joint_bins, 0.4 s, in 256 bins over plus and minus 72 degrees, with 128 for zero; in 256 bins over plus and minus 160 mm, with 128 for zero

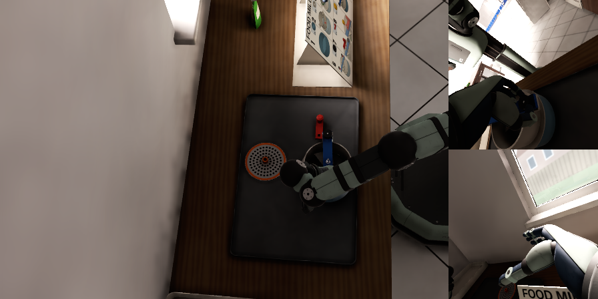R joints 149 21 -7 111 -58 12 25, 554 -106 1154, 14 97 -20, 99 -12 8, 81, tips 13 -10 103, 18 89 104, 3 90 105, -11 90 102. L joints 111 31 0 51 -69 -100 -107, 469 364 917, 1 0 -100, 89 45 1, 11, tips 15 -22 91, 15 -54 92, 6 -38 53, -8 -36 47. Torso joints 697. Base. Camera 494 952 2463, 16 -40 -90, -99 -11 -13

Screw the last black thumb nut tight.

128 128 128 128 128 128 128 255 128 128 128 128 128 128 128 128 128 128 128 128 127 88 64 134 99 161 74 0 128 128 128 128 128 128 128 128 128 128 128 128 127 128 128 128
